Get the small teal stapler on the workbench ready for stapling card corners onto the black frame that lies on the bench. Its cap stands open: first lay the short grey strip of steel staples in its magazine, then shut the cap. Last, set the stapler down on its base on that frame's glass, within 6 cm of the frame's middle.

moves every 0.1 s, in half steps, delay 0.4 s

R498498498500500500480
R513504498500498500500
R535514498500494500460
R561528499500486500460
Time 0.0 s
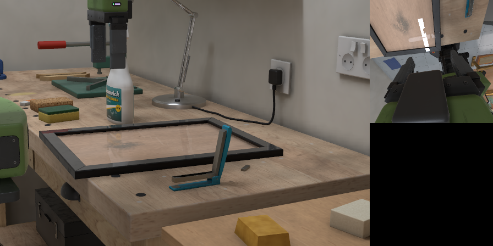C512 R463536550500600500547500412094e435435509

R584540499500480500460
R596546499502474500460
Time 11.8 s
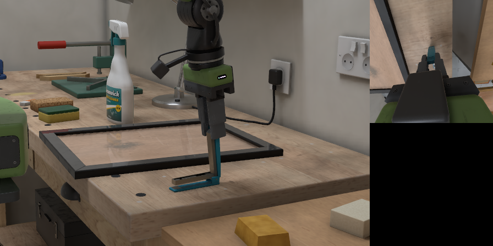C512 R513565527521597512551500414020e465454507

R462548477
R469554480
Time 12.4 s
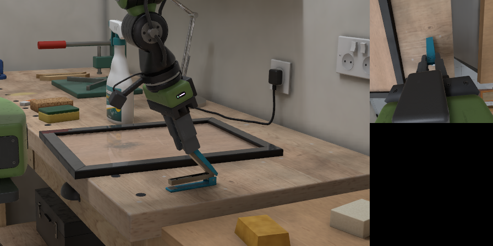C512 R501572520533593519551500414021e467456507

R494514497
hold
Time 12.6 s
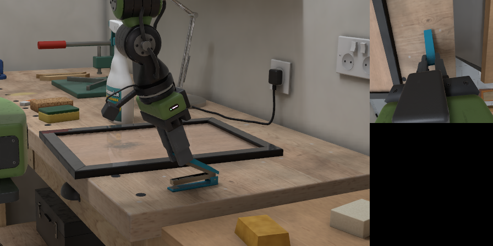C512 R499577519531593518551500414021e470459508

hold
hold
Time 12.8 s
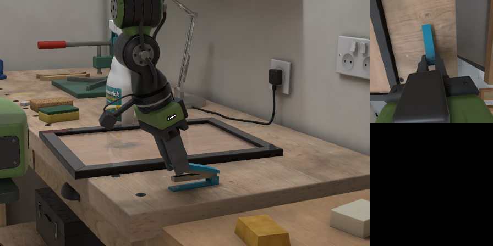C512 R499581518531593518551500414021e471462508

R498478500499500504506
R497452506
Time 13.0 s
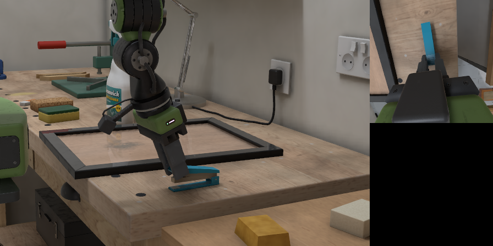C512 R498581518531593518551500414020e472462508

R490434531
R479436557
R473456582
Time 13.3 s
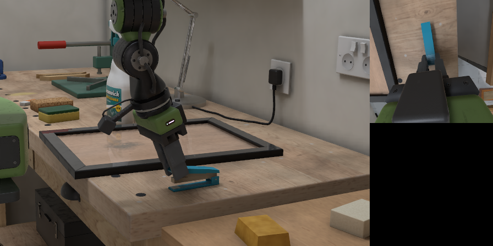C512 R498581518531594518551500414020e471461508

R470482596
R469496602
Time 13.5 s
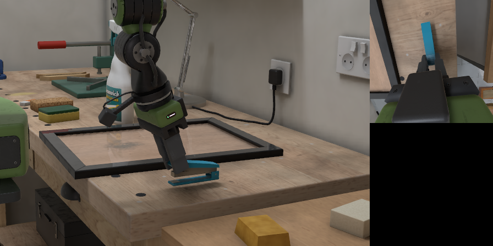C512 R498575519529594518551500414020e466455508

R469498602
R467496602
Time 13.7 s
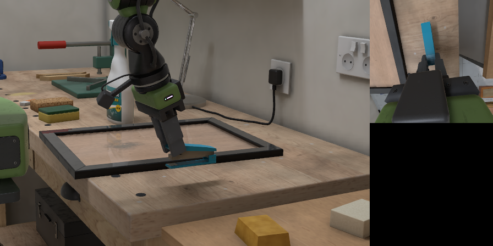C512 R495569526529594518551500414020e459451512

R468496600
R468498600
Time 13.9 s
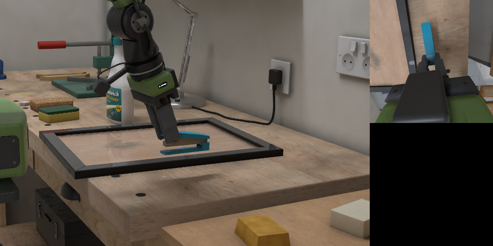C512 R492568537529594517551500414020e455452518

R468496600
R467496602
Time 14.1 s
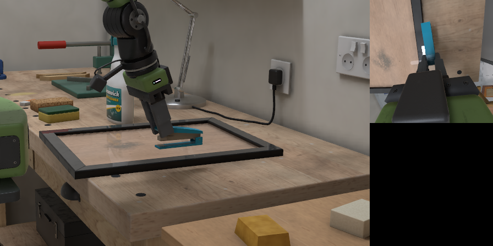C512 R489568548529594517551500414020e451453524

R468500600
R471518590
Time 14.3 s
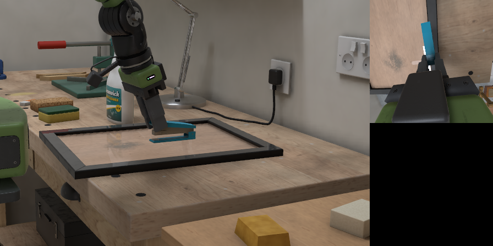C512 R486568559529594517550500414020e448455529

R476534575
R486542546
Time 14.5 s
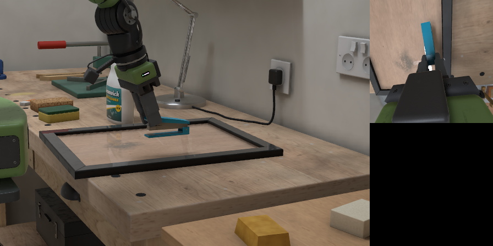C512 R483568570529594517550500414020e445458533

R492540519
R498528502
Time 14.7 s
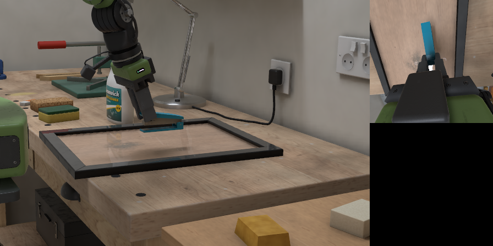C512 R479569581529594517551500414020e442462538

R498516498
hold
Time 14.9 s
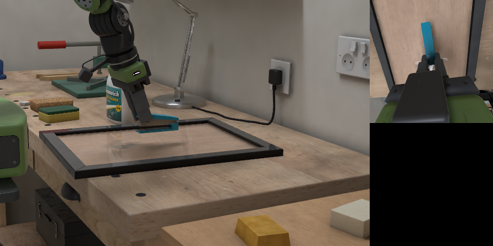C512 R477573588529594517550500414020e441468543

R499502496
hold
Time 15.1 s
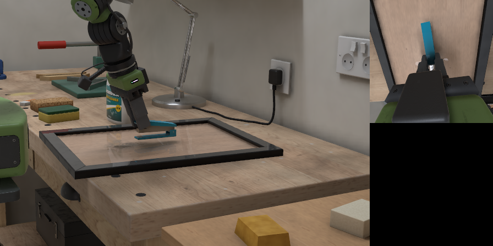C512 R477578589529594517551500414020e442471544

hold
R499500496498500502526
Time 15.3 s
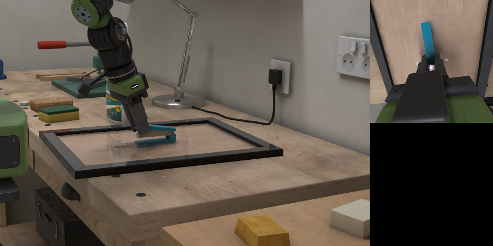C512 R477579590530594518551500414020e441471544

hold
hold
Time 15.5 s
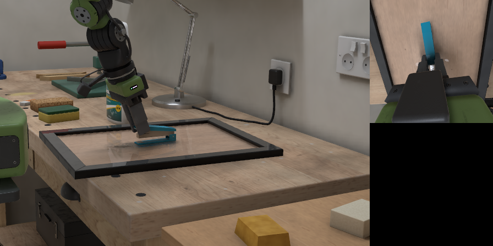C512 R477579590530594518551500414020e441471544

R499500496500500502500
hold
hold
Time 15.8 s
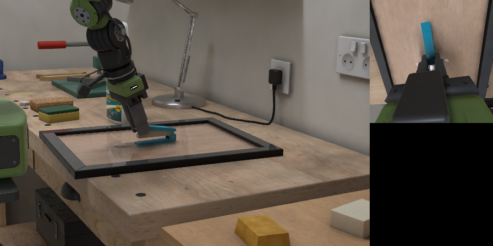C512 R477579590530594518551500414020e441472545

R495482495
R488458490
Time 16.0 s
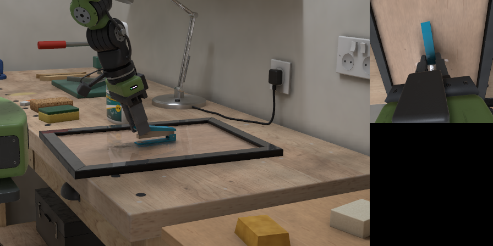C512 R477579589530594517551500414039e442472545

R478432486
R473414481
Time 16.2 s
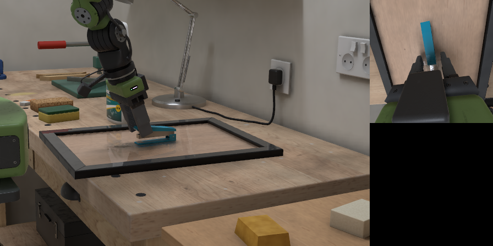C512 R477579589530594517551500414046e442472544

R473412481
R475422483
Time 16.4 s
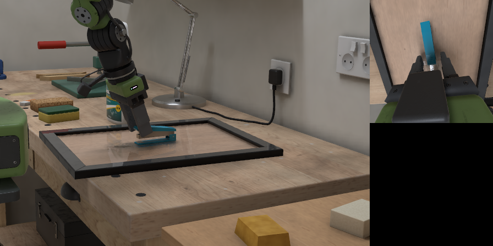C512 R476577589530594517551500414046e441468543

R482446489
R491474492
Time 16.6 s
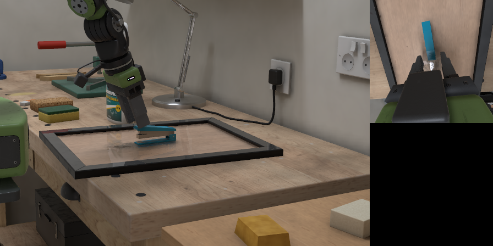C512 R474570588530594518551500414046e438461540

R499492496
hold
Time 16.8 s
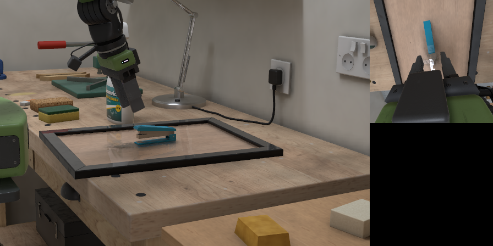C512 R471561586530594518551500414046e435455536

hold
hold
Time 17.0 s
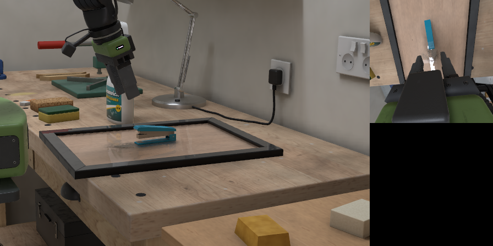C512 R469556585530594518551500414046e434453534

hold
hold
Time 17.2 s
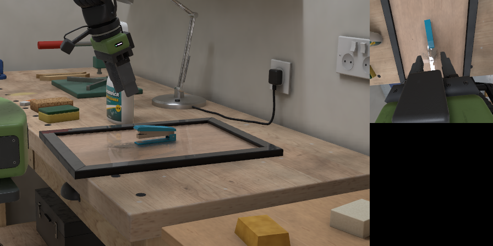C512 R469556585530594517551500414046e434453534

hold
hold
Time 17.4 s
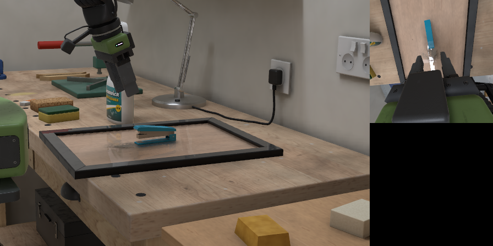C512 R469556585530594517550500414046e434453534

hold
hold
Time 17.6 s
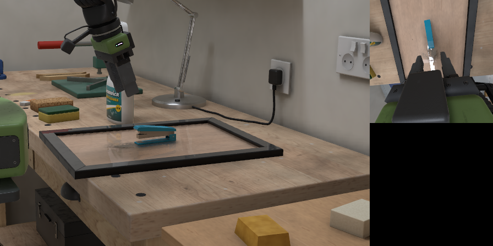C512 R469556585530594517550500414046e434453534

hold
hold
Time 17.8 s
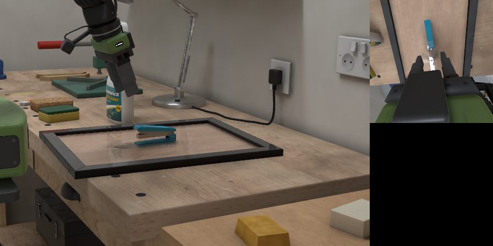C512 R469556585530594517550500414046e434453534

hold
hold
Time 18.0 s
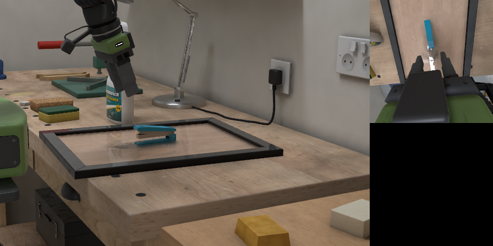C512 R469556585530594517550500414046e434453534

done
